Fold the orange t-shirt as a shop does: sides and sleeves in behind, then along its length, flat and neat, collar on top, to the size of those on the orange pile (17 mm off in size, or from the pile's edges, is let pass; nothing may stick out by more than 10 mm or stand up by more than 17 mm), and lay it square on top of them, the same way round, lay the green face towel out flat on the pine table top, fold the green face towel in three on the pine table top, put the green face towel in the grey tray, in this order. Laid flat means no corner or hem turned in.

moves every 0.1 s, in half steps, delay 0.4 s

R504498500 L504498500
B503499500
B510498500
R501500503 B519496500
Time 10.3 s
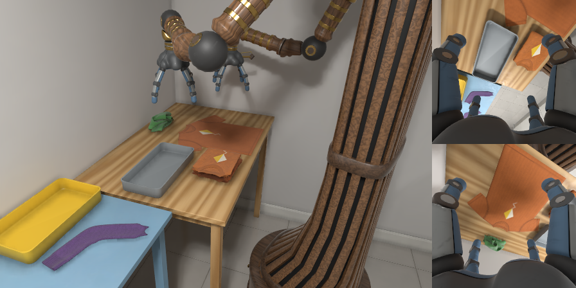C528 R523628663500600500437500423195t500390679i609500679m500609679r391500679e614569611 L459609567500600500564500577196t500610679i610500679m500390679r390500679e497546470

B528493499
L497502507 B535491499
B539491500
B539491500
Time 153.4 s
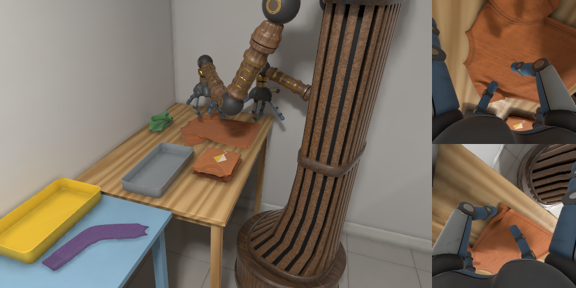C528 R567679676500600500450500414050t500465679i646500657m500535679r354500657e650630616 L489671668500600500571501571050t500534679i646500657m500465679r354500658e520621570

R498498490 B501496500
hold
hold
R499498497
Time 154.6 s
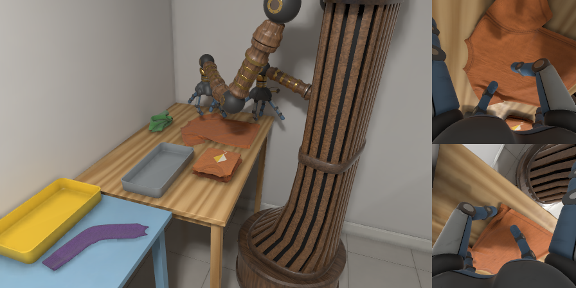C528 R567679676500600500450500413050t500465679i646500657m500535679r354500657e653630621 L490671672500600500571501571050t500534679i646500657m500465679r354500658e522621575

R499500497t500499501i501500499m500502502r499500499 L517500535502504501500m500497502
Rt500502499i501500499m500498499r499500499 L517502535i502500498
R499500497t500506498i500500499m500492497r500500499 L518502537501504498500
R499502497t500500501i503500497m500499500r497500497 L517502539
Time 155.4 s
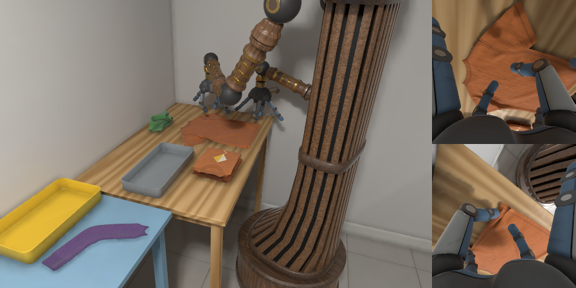C528 R567680676500600500450500413033t500473677i641500662m500525676r359500662e653630621 L496672688500600499573501568047t500533679i644500660m500467679r354500658e519615586

R498502495500498500500r496500496 L516508536503504499500
R497504496500496500500 L516510536502504501500
R499506497500494500500 L518514537
R499508497500494500500i502500498 L518514537503504499500e496474536
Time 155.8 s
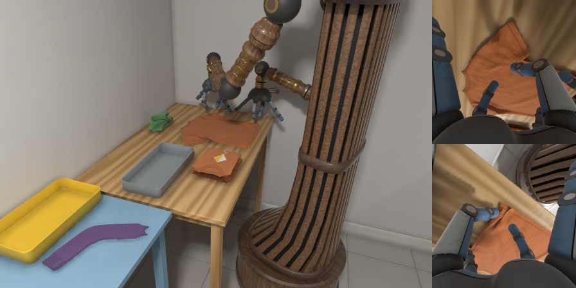C528 R566680676500600500450500413040t500470679i645500659m500530678r357500660e653630621 L500674697500600499575501566047t500533679i644500660m500467679r354500658e518611594

R497508496502494501500 L517516530501504498500
R497508496502494501500 L511518523500504500500
R500510496500494500500i503500497 L507518517502504501500
R502510496 L505516507
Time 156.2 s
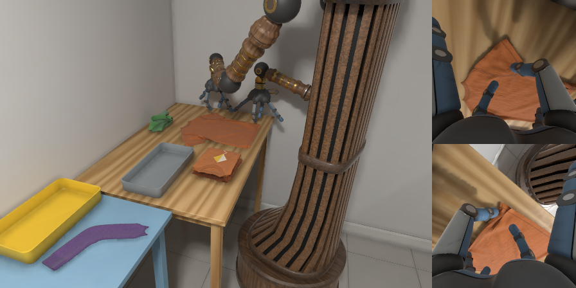C528 R566682675500600499454500411042t500469679i644500659m500531679r354500657e653630622 L504677706500600500577500564047t500533679i643500660m500467679r354500658e519607602

R502510496 L502516501
R499510497 L501516498
R499510497 L502516496
R499510497 L502516496
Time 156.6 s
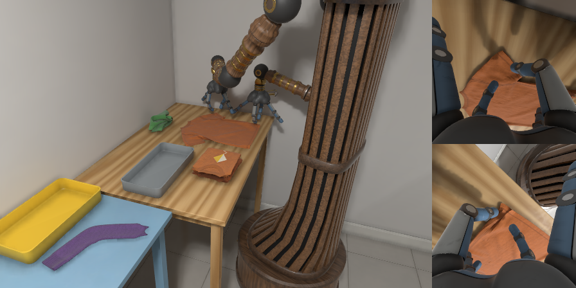C528 R565684675500600500457500410042t500469679i644500660m500531679r354500657e653630622 L506682711500600499579501562047t500533679i643500660m500467679r354500658e519602608

R501510498 L499516497
R501510498 L499514497
R501510498 L501512498
R499510497 L502510496
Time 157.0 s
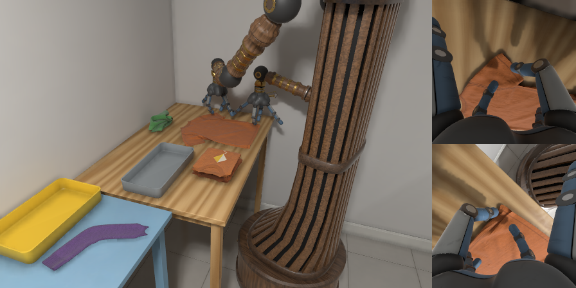C528 R565686675500600500457500410042t500469679i644500660m500531679r354500657e654630621 L506685711500600500579500562047t500533679i643500660m500467679r354500658e520602609

R500510496 L499510497
R502508496 L499508497
R501506498 L499506497
hold
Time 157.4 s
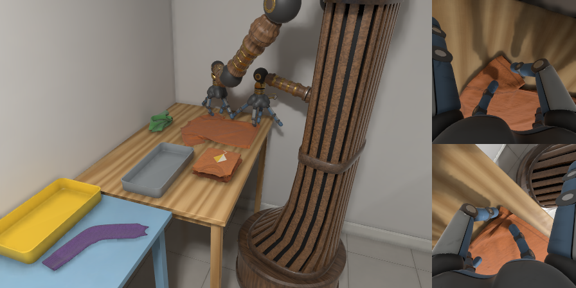C528 R565689675500600500457500410042t500469679i644500660m500531679r354500657e654630621 L506689711500600500579500562047t500533679i643500660m500467679r354500658e521602609

L502500496
hold
hold
hold
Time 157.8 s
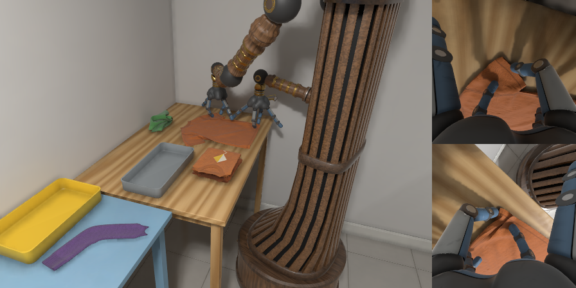C528 R565691675500600500457500410042t500469679i644500660m500531679r354500657e654630621 L506691711500600500579500562047t500533679i643500660m500467679r354500658e521602610

hold
R501500498 L499500497
R501502498 L499502497
R499506497 L501504498
R499506497 L501506498
R501506498
hold
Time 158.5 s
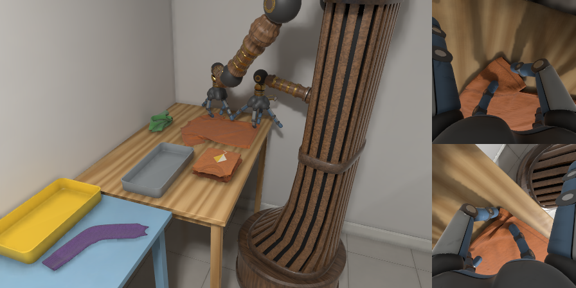C528 R565691675500600500457500410042t500469679i644500660m500531679r354500657e654630621 L506691711500600500579500562047t500533679i643500660m500467679r354500658e521602610

Rm500502501 Lm501498501
hold
hold
Rm499502502
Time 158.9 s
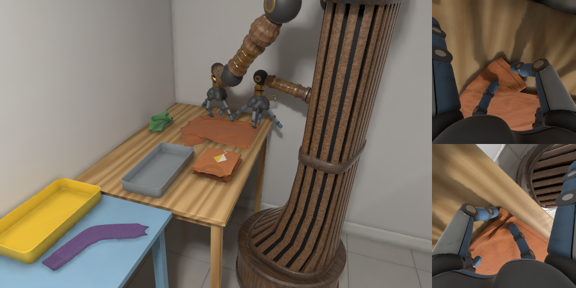C528 R565692675500600500457500410041t500469679i644500660m500530678r354500657e654630621 L506692711499600500579501562046t500533679i643500660m499468678r354500658e521601610

Rt500499500m499503502
Lm501498502
Lm502497502
Rt500504500i502500498m500497501 Lt500495500i503500498m501503501
Rt500503499m500497499r501500501 Lm501504501
Rt500507497i499500501m500490496r506500505 Lt500495500
R503504499t500511495i495500504m500485493r507500506 Lt500498499i501500499m501502499
Ri492500506m500486494r508500506 Lt500493497i496500503m500508496r504500504
R501500498i491500507r508500506 Lt500489495i492500506m500514493r508500506
R499500497t500503499i492500506r508500506 L503502495t500489495i492500506m500515493
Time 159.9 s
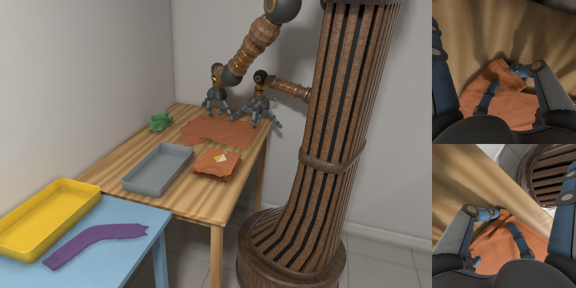C528 R565692675500600499457499410035t500472678i643500660m500527677r354500658e654630621 L506692711499600500579501562038t500529679i645500658m500471678r354500658e521601610

R499502497t500501501i492500505m500500501r508500505 Lt500494497i492500506m500510496r508500506
R501504498t500498502i496500503m500503503r508500505 L502500496t500498500i492500506m500503500r508500506
R501504498t500497503i496500502m500505504r508500505 Lt500502502i492500505m500497503r508500505
R500506496t500495503i497500502m500505504r508500505 L501500498t500503503i492500505m500495504r508500505
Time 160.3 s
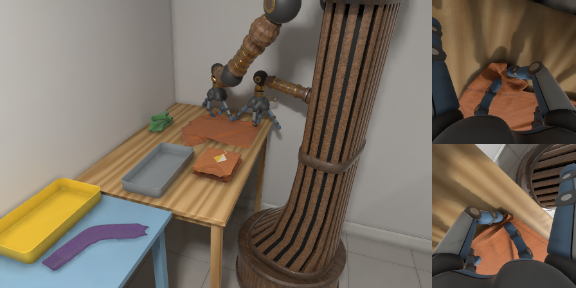C528 R565693675500600500457500410011t500482673i635500667m500513671r364500665e654630621 L506693711500600500579500562018t500519675i640500662m500482673r360500662e521601610

Ri501500499m500506504 L499502497t500503502i492500505m500494503r508500505
R502508496500498500500t500495504m500506504r499500500 Lt500503502m500495503r507500504
R501506498t500494504i505500496m500507504r494500496 Lt500504503i498500502m500495503r502500501
Rt500497502i504500497m500503502r491500495 Lt500501501i503500498m500500501r496500498
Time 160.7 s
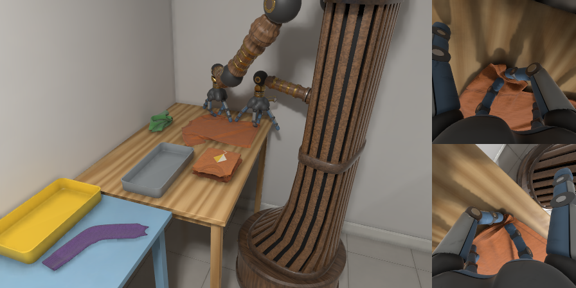C528 R565693675500600500457500410011t500484674i628500672m500514673r374500672e654630621 L506693711500600500579500562011t500517675i631500669m500486673r370500669e522602610

Rt500502500i500500499m500496499r496500498 Lt500497499i502500499m500506498r497500499
Rt500505498i495500503m500492496r504500502 Lt500494497i497500502m500509495r503500502
Ri492500505r506500503 Li493500504m500508496r506500504
R500504496t500503499i492500505m500494497r506500504 Li492500504r506500503
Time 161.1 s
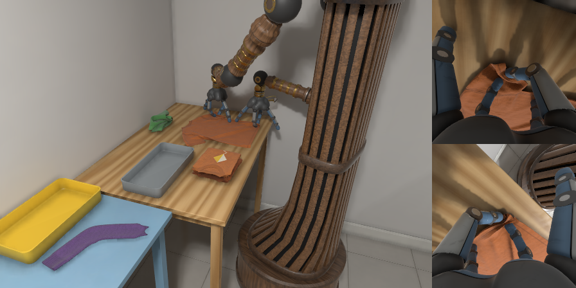C528 R565693675500600500458500409012t500483675i630500670m500515674r373500671e654630621 L506693711500600500579500562014t500517675i625500672m500483675r376500673e522601610

Rt500502500i492500504r508500504 L500502496r505500502
R500504496i494500503 Lt500498500i495500502r504500502
Ri495500502r504500502 Lm500503499r506500503
Rt500502499i496500502m500496498r505500502 L501502498t500497499r506500503
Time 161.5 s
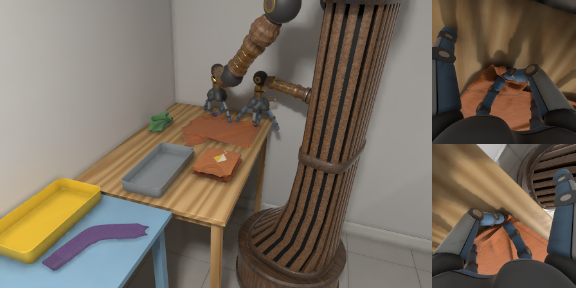C528 R565693675500600500458500409003t500487673i626500672m500510672r375500672e654630621 L506693711500600500579500562003t500513673i622500674m500490671r376500673e522601610

R502506496r506500503 L501504498i498500501m500504499
Lt500497499m500504498
Lm500504498r505500502
Ri499500500 Lt500497499
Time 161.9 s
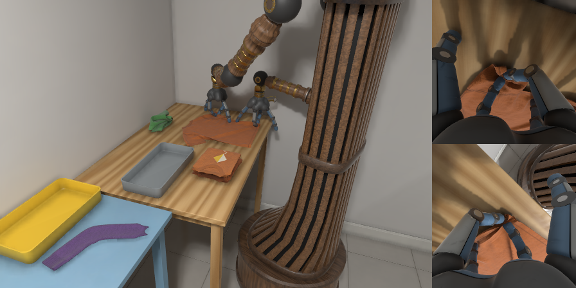C528 R565693675500600501458501409002t500488673i618500676m500509672r378500674e655630621 L506693711500600500579500562002t500512674i617500676m500491672r378500674e522601610

Lm500505498r505500502
Lt500497499
L500502496
Lt500496498
R500506496 Lm500506497
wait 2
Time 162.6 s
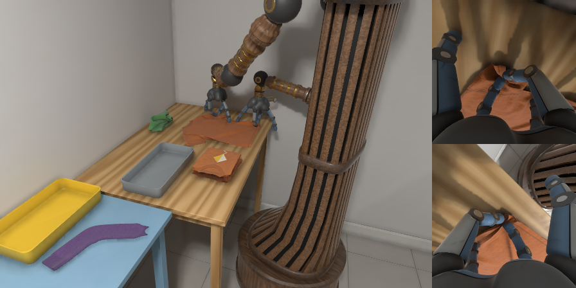C528 R565693675499600501458500409002t500488673i615500677m500509672r380500675e655630621 L506693711500600500579500562001t500511674i617500676m500491673r380501675e522601611

L500502496t500495498
R502504496 L500498496
R502500496 L500496496
R502498496 L499492497m500507496
R502496496 L499488497t500495497
R502494496t500503499 L500486496
R502492496 L500486496
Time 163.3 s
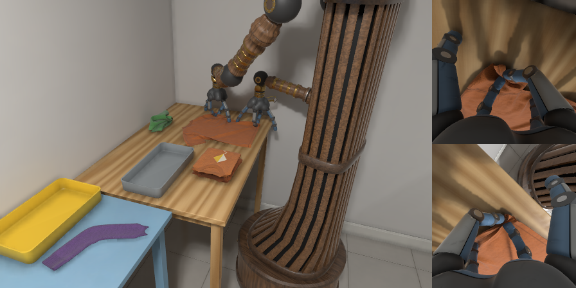C528 R565693675499600501458500409002t500488673i615500677m500509672r380500675e655630621 L506693711500600500579500562001t500511675i616500677m500491673r382501675e522601610

R501490498 L498486495
R501490498m500495498 L499484493
R501490498 L497484492500498500500
R500490496t500503499 L497482492500494500500
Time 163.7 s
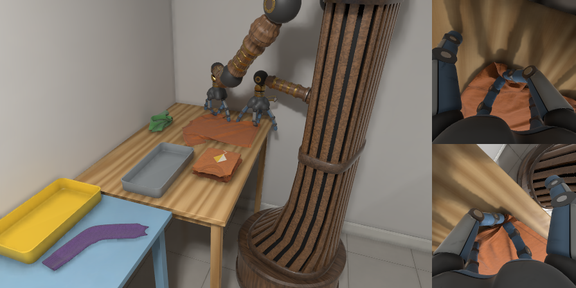C528 R565693675500600500458500409002t500488674i615500677m500509672r383500676e655630621 L506691711500600500579500562000t500511675i616500677m500491673r384501676e521602609

R500488496m500494497 L496480489500492500500
R499486493t500504498 L496478485500492500500
R499486493 L495476482500490500500
R500488491498500499500t500505498 L493476483500490500500
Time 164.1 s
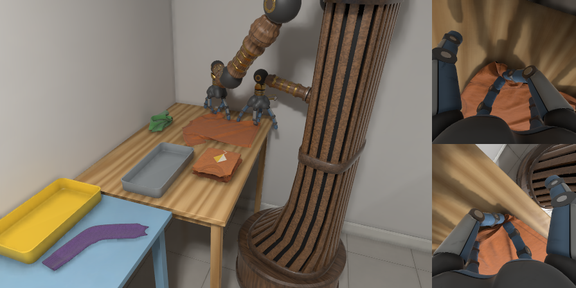C528 R566691675500600500458500409001t500488674i615500677m500509673r384500677e655630621 L506688710500600500578500562000t500511675i616500677m500491673r384501676e521603607

R499488488 L493478481500490500500
R496488489m500493496 L493478479500490500500
R498488490 L491480478500490500500
R499490488 L493484479498488499500
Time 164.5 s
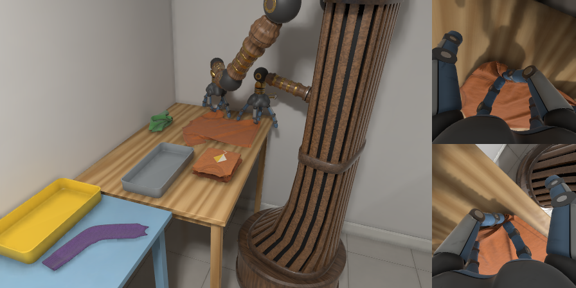C528 R565688674500600500458500409001t500488675i615500677m500509673r384500677e655630621 L505684708500600500575500567000t500511675i616500677m500491673r384501676e520605604

R497492488t500505497 L493486477498488499500
R497492488 L492486476500488500500
R497492488 L492486476500488500500
R497494488 L492488476499488502500
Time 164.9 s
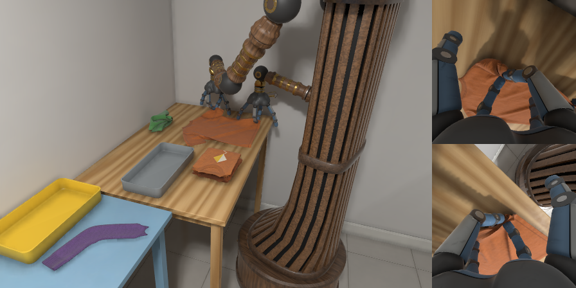C528 R565685672500600499458499409001t500488675i615500677m500509674r384500677e654630621 L503678704500600501568500573000t500511675i616500677m500491673r384501676e520608600

R496494485 L492488476499490502500
R496494485 L492490476500490500500
R498494486 L491492473500490500500
R498494486 L492494476498490499500
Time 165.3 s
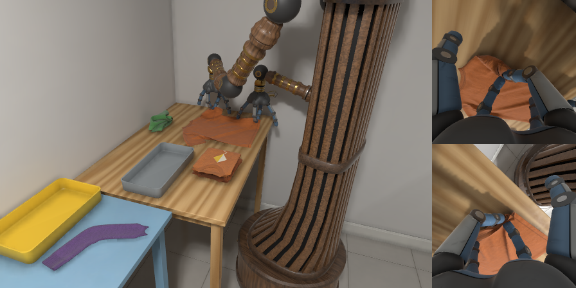C528 R564684670500600499458500409001t500489675i615500677m500509674r384500677e655630621 L501676699500600501561499579000t500511675i616500677m500491673r384501676e520611596

R497496488 L493494477498492499500
R497498488 L493494479500494500500
R497498488 L493494481500494500500e495504487
R496496489 L495496482500494500500e494502490
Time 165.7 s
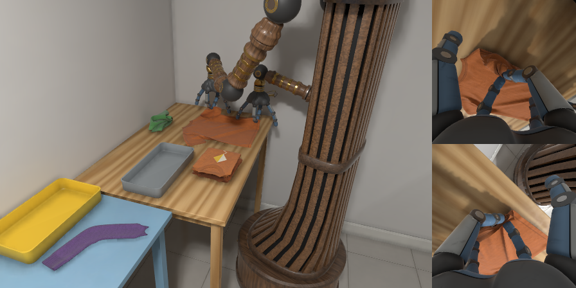C528 R563683667500600499458500409001t500489675i615500677m500509674r384500677e655630621 L499674694499600501554500584000t500511675i616500677m500491673r384501676e521613592

R497496492 L496498485500494500500
hold
R502500496 L500498496
hold
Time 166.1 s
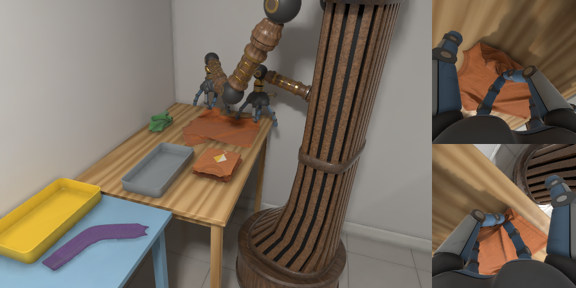C528 R563682665500600499458500409001t500489675i615500677m500509674r384500677e655629621 L497673689500600500549500587000t500511675i616500677m500491673r384501676e521615589

hold
hold
hold
hold
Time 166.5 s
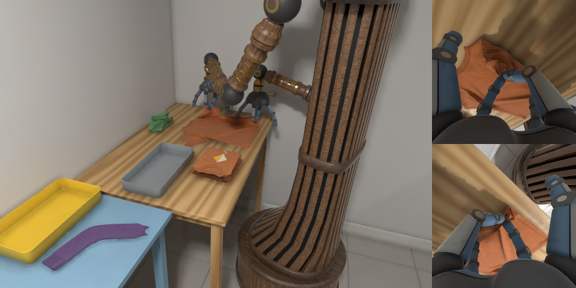C528 R562682664500600499458499409001t500489675i615500677m500509674r384500677e655629621 L496672688500600500547500588000t500511675i616500677m500491673r384501676e521616587

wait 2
R499498497 L498500495500498500500
R498500495 L496500489500496500500
R500500491 L496500485500494500500
R500500491 L495502482500494500500
R498502490500498500500 L493504481500492500500
R498502490 L494504480499492502500
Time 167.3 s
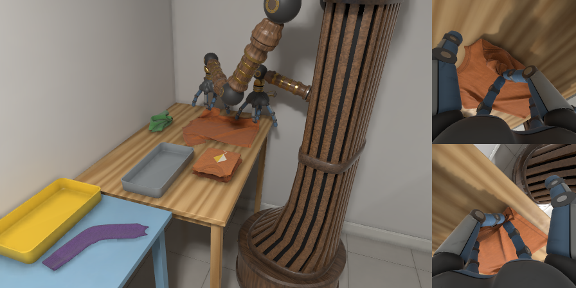C528 R562682664500600499458499409001t500489675i615500677m500509674r384500677e655629621 L496673687500600500546500589000t500511675i616500677m500491673r384501676e521616587

R498502490 L493506479499492502500
R499502488500498500500 L493506479500490500500
R497504488 L493508479500490500500
R496504489502498501500 L494510480500490500500
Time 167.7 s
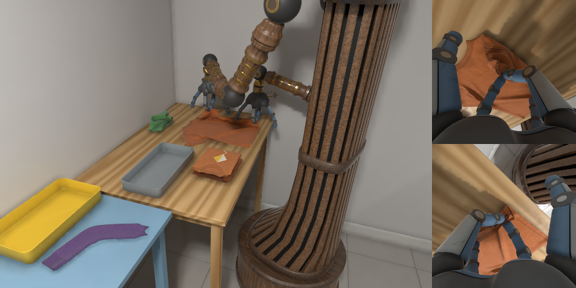C528 R562683662500600499459499409001t500489675i615500677m500509674r384500677e655629621 L495673684500600500541500591000t500511675i616500677m500491673r384501676e522617584

R498504490 L494510480500490500500
R500504491500498500500 L493510481500490500500
R498504490500498500500 L493512481500490500500
R498504490500498500500 L493512481500490500500
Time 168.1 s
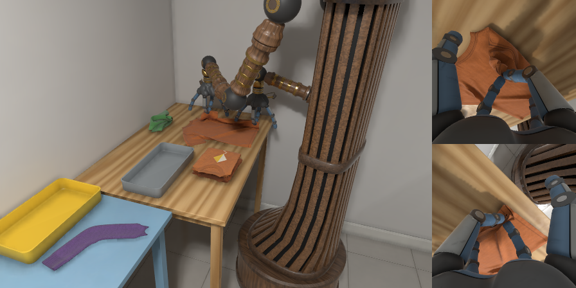C528 R561683660500600499460500408001t500489675i615500677m500509674r384500677e656629621 L493675679500600500535500594000t500511675i616500677m500491673r384501676e524619581

R500506491500496500500 L495514482499492502500
R499506493 L496514485499492502500
R499506493500498500500 L498516486500492500500
R501508494500498500500 L498516486500492500500
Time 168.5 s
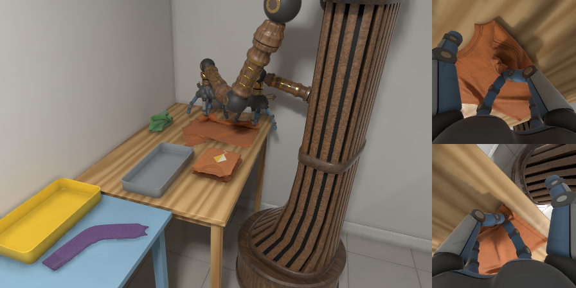C528 R560685658500600500461500408001t500489675i615500677m500509674r384500677e656629621 L491678675500600500527500596000t500511675i616500677m500491673r384501676e526621578

R501508494500498500500 L497516488500494500500
R500506496 L496514489500494500500
R500504496501498503500 L498514490500494500500
R500504496 L498514490500494500500
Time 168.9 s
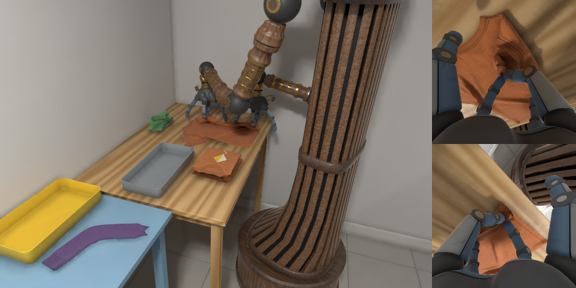C528 R560686657501600500463500407001t500489675i615500677m500509674r384500677e656629621 L490682672500600500521501598000t500511675i616500677m500491673r384501676e527622576

R500504496500498500500 L499512493
R499504497 L500508496502496501500
R501502498 L500504496
hold
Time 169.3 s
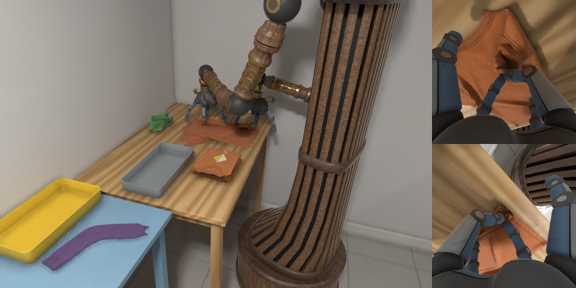C528 R560688656500600500464500407001t500489675i615500677m500509674r384500677e657629620 L490685670500600499517501599000t500511675i616500677m500491673r384501676e529623574

hold
hold
hold
hold
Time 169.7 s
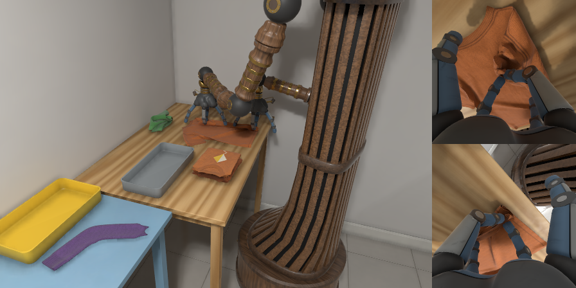C528 R560689656500600500465500406001t500489675i615500677m500509674r384500677e657629620 L489687669500600500514500599000t500511675i616500677m500491673r384501676e530624573

L503498499
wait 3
R503496504
R504494506
R506494510
R507494512
R508494515
R508496515
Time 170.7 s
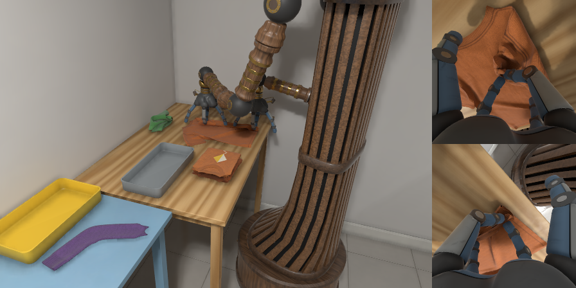C528 R560688656500600500465500406001t500489675i615500677m500509674r384500677e657629620 L490687669500600500514500599000t500511675i616500677m500491673r384501676e530624573

R507498517
R507500517
R507502517
R508504515
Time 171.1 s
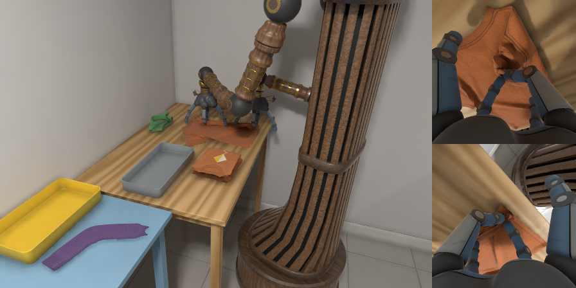C528 R561687659500600500465500406001t500489675i615500677m500509674r384500677e657629620 L490687669500600500514500599000t500511675i616500677m500491673r384501676e530624573

R508506515
R507508512
R506506510
R505504507
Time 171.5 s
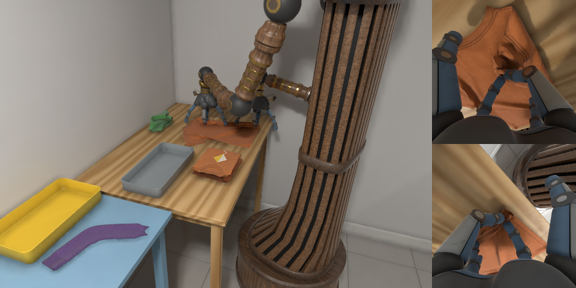C528 R563688663500600500465500406001t500489675i615500677m500509674r384500677e657629621 L490687669500600500514500599000t500511675i616500677m500491673r384501676e530624573

hold
hold
R501500498
hold
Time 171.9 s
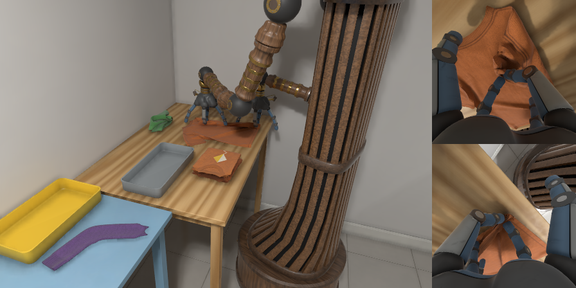C528 R564689666500600500465500406001t500489675i615500677m500509674r384500677e657629621 L490687669500600500514500599000t500511675i616500677m500491673r384501676e530624573

hold
Rt500504498i502500499m500493497r499500499
Rt500498500i512500494m500501500r489500494
Rt500491503i522500487m500511504r476500485
Rt500488503i522500487m500516505
Rt500490503i516500489r484500489
Ri511500492r491500493
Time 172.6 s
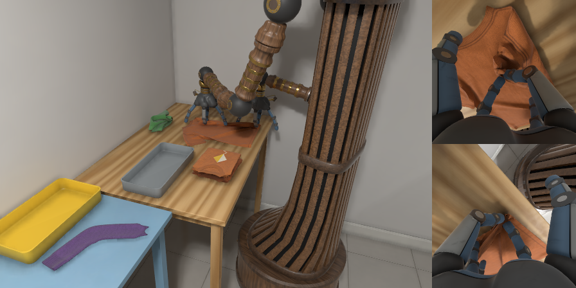C528 R565690667500600500465500406001t500488675i616500676m500509674r384500677e657629621 L490687669500600500514500599000t500511675i616500677m500491673r384501676e530624573

Ri507500494r493500495
hold
R501494498
R501484498
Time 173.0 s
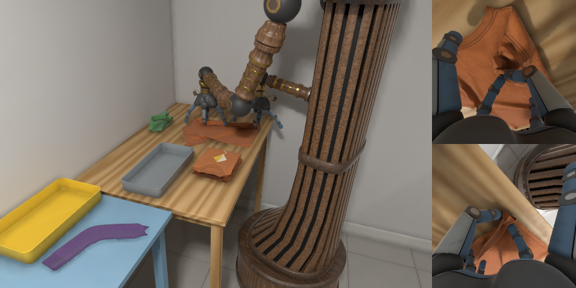C528 R565690667500600500465500406025t500477678i639500663m500522678r361500663e657629621 L490687669500600500514500599000t500511675i616500677m500491673r384501676e530624573

R501474498
R501464498
R501462498
R501470498
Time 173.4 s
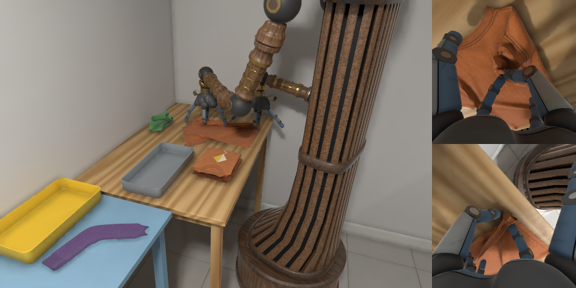C528 R565689667500600500465500406029t500475679i646500658m500524679r354500658e657629621 L490687669500600500514500599000t500511675i616500677m500491673r384501676e530624573

R501480498
hold
R501496498
hold
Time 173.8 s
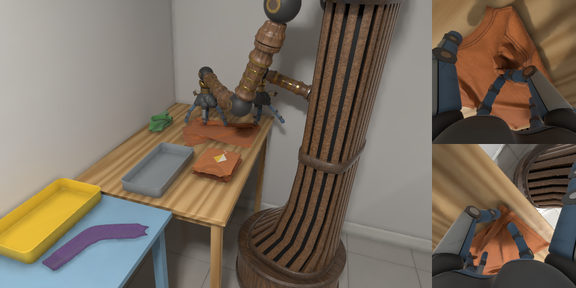C528 R565682667500600500465500406030t500475679i646500657m500525679r354500658e657629621 L490687669500600500514500599000t500511675i616500677m500491673r384501676e530624573

hold
R500504500500498500500t500497500m500503500
R498508499500496500500
R498510499500496500500
R498512499500496500500
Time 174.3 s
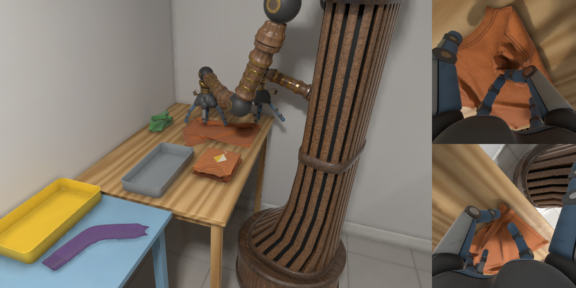C528 R564680667500600500465500406030t500475679i646500657m500525679r354500658e656629621 L490687669500600500514500599000t500511675i616500677m500491673r384501676e530624573

R497514501500496500500
R497516501502496501500
R498516499502494501500
R498516499500494500500
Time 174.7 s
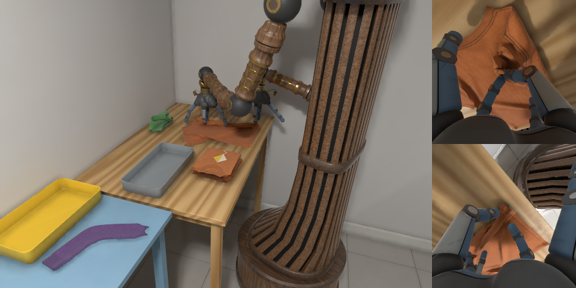C528 R564681667500600500467500406035t500473679i646500657m500527679r354500658e656629622 L490687669500600500514500599000t500511675i616500677m500491673r384501676e530624573

R499514502500496500500
R499512502500496500500 L500498500
R498510499
R498508499502498501500 L501498498
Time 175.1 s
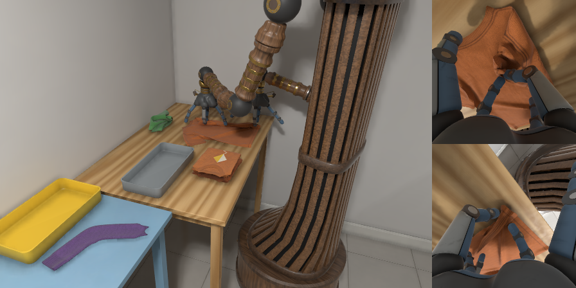C528 R563685667500600500472500404035t500472679i646500657m500527679r354500658e656629622 L490687669500600500514500599000t500511675i616500677m500491673r384501676e530624573

hold
R501500498
hold
hold
